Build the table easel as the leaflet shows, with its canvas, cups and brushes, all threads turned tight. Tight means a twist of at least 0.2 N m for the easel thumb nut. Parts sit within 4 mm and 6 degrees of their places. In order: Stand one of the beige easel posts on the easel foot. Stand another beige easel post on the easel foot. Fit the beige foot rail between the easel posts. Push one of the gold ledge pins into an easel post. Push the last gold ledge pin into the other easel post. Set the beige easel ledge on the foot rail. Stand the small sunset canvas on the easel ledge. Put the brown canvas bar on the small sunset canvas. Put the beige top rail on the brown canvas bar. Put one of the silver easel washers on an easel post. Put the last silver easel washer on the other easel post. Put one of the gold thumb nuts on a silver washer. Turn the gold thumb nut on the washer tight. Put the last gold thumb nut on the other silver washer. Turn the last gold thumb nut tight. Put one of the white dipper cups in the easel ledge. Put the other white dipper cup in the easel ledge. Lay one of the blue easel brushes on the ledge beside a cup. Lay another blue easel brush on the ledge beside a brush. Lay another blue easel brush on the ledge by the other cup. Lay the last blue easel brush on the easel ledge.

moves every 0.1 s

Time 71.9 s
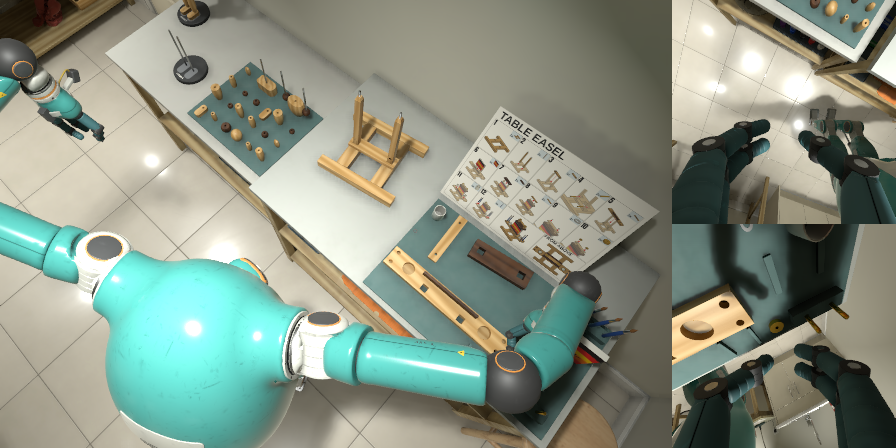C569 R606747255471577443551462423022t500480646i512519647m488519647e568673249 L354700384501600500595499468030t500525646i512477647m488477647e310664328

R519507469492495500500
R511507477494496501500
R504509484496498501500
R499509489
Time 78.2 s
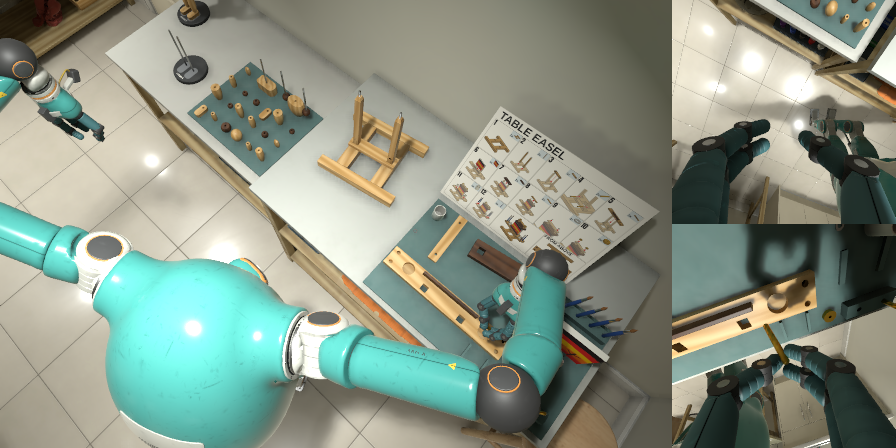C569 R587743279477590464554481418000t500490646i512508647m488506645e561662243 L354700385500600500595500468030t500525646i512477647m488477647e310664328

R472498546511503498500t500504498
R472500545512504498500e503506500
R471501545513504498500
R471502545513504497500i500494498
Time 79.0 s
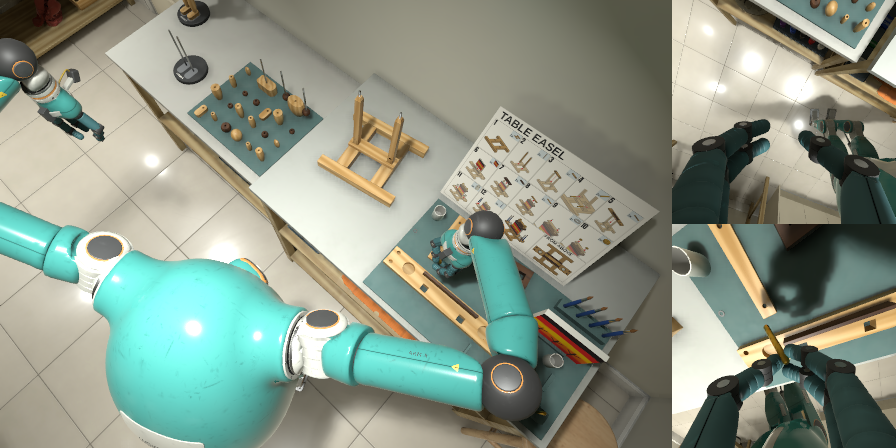C569 R562745319485599501543507410000t500491645i512508647m488505645e565668247 L354700385501600500595500468030t500525646i512477647m488477647e310664328

R471507545514506495500
R471508545514506494500t500504498i500494498m500499500
R471509544514506494500i500495498m500500501
R471510544515507494500
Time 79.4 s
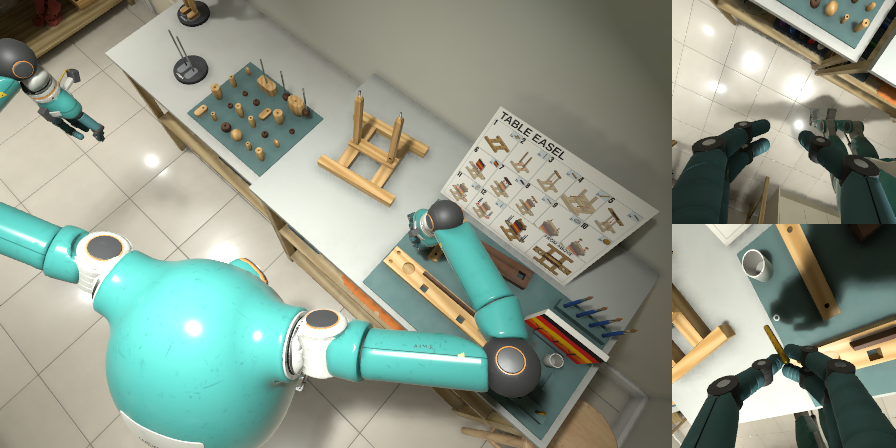C569 R550749339494597522536522410000t500491645i512508647m488505645e570677256 L354700385500600500595500468030t500525646i512477647m488477647e310664328

R471511544515507494500t500503499
R471511544516507493500t500504498i500494497m500499499e508535538
R472511545516507492500t500503499i500495498m500500499
R472511546517507492500t500504498i500494497
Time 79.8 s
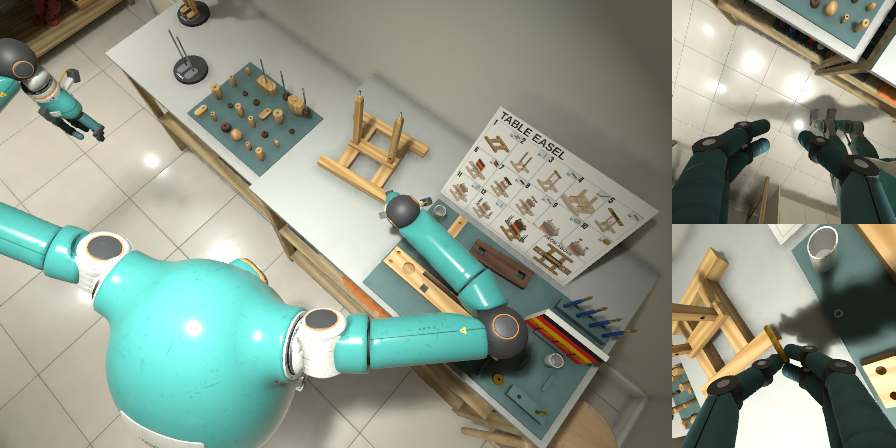C569 R539753356506591540531537412000t500491645i512508647m488505646e573692272 L354700385500600500595500468030t500525646i512477647m488477647e310664328

R474511545517506492500t500505498m500499499
R477511543517506491500i500493497
R483509536516505492500t500506497i500492497m500498499
R491506528514504494500t500507497i500491497m500498499
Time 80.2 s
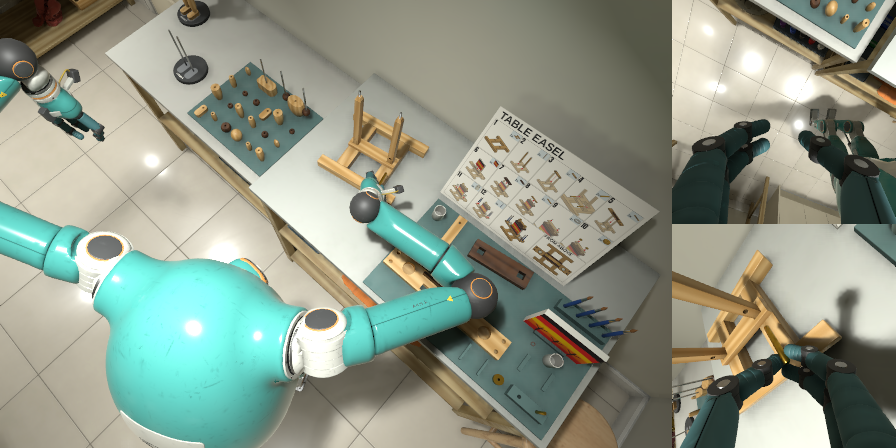C569 R528759377522576561530555422000t500491645i512508647m488504644e569711290 L354700385500600500595500468030t500525646i512477647m488477647e310664328

R500503520510503496500t500506497i500492497m500499500
R506502515t500505498
R507501511501500499500t500502499i500494498m500502501
hold
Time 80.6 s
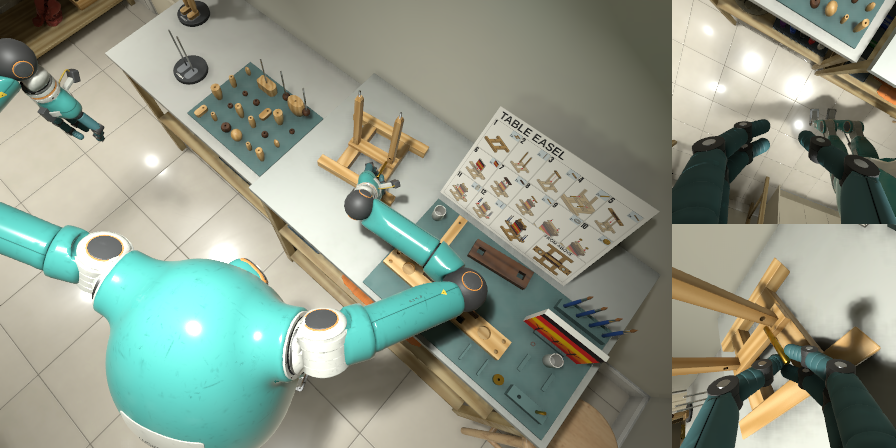C569 R530760384526569567530560426000t500491645i512508647m488504645e567715294 L354700385501600500595500468030t500525646i512477647m488477647e310664328

R501500501
hold
hold
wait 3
R495501493502503499500
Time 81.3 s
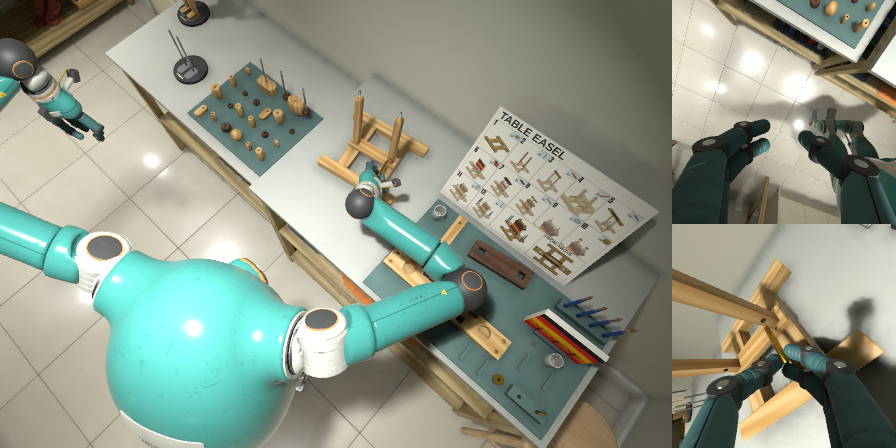C569 R530760385526569567530560426000t500491645i512508647m488505645e567715294 L354700385501600500595500468030t500525646i512477647m488477647e310664328

R492502489503506497500e496507505
R494502493505506497500
R499500501507504497500
R504501506505502498500
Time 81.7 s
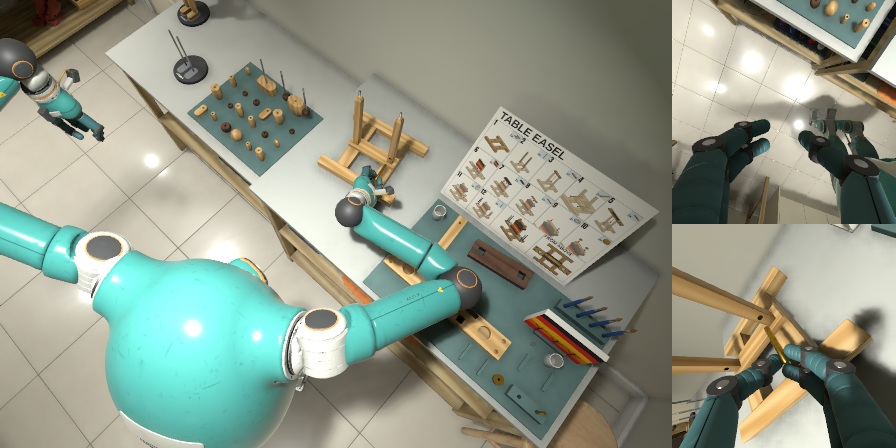C569 R528760382534563570528564428000t500491645i512508647m488505645e565719295 L354700385501600500595500468030t500525646i512477647m488477647e310664328

R507500510
R505500507
hold
hold
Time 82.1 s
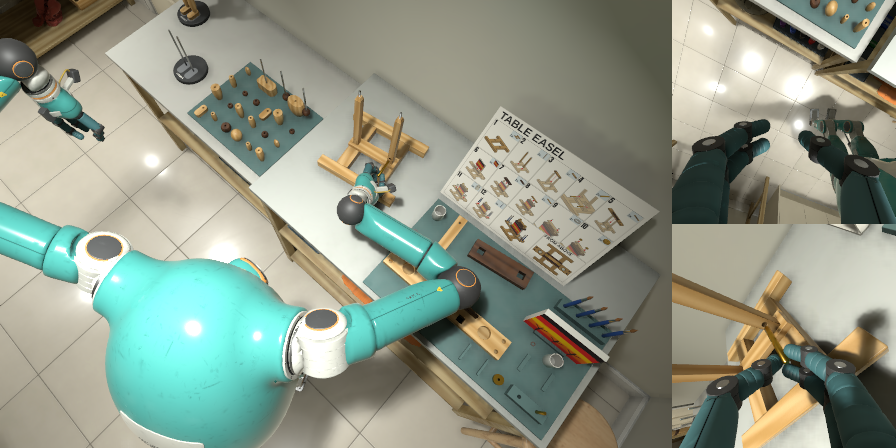C569 R530760385535562570528565429000t500491645i512508647m488505645e565719296 L354700385501600500595500468030t500525646i512477647m488477647e310664328

hold
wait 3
R501500502500501500500
R502500504
R501500504
